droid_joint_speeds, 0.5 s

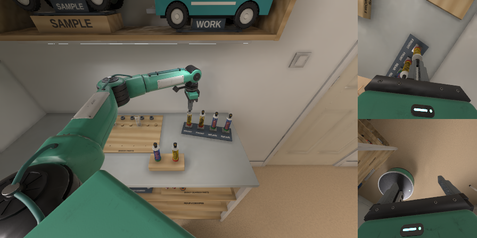R joints 12 78 -16 126 -102 94 -142, 413 -428 145, 0 0 -100, 0 -100 0, 110. L joints 85 40 -87 71 87 -89 -16, 720 317 172, 0 0 -100, 73 68 0, 7. Torso joints 657. Base. Head 31 41. Camera 127 42 656, 64 38 -66, 51 -86 0

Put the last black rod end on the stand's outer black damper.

[0.00, 0.00, 0.00, 0.00, 0.00, 0.00, 0.00, 0.00, -0.02, 0.00, 0.00, 0.00, -0.01, 0.01, 0.00, 1.00, 0.000, 0.000, 0.000, 0.000, 0.00, 0.00]
